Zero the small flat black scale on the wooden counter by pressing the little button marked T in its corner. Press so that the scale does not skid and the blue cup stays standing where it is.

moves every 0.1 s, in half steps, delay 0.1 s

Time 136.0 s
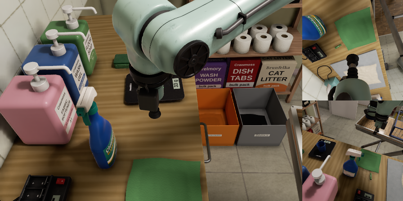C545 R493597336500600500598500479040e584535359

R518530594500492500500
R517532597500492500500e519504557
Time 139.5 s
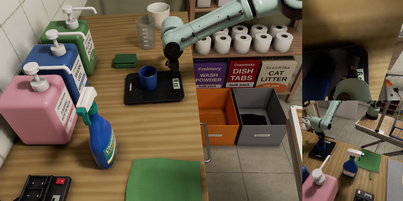C545 R509664441500600500599500510040e591577410

R502514496
R502514496
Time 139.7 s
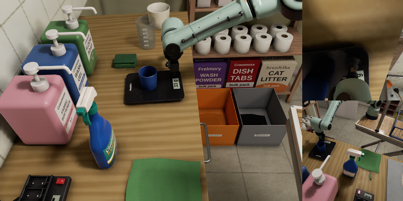C545 R509664441500600500599500510040e591577410

R502508496
R502484496e508494504
R502452496
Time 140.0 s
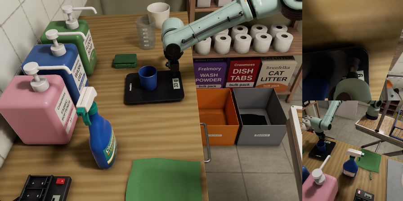C545 R509664441500600500599500510040e591577410

R501422497
R502404499
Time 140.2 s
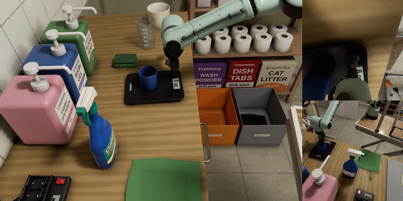C545 R509658441500600500599500510040e592572410

R502400499
R502402496
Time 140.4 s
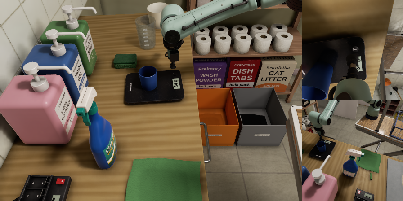C545 R509650441500600500599500510040e593569409

R502410496e513464494
R502420499
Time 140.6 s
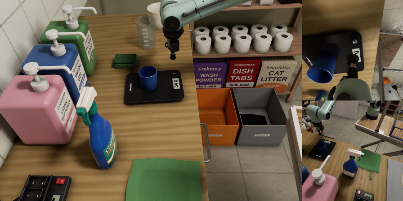C545 R509639441500600500599500510040e594564408

R502434499
R499446496
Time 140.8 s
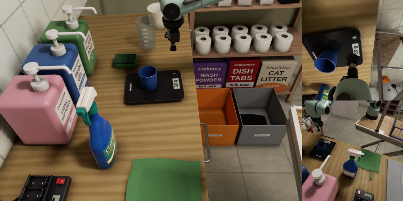C545 R509629441500600500599500510040e596560407

R501460497
R502474496
